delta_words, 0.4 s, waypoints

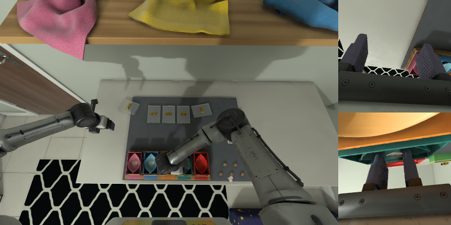R 90 754 1, 63 78 0, -2 1 100, 27. L -335 656 177, 0 100 0, 100 0 -1, 81. Base. Head 0 69. Camera 823, 0 93 36, 100 0 0

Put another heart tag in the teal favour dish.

R down 14 near 1 tipaway 0 close 3 L near 1 tipaway 0 B500500500 E500500
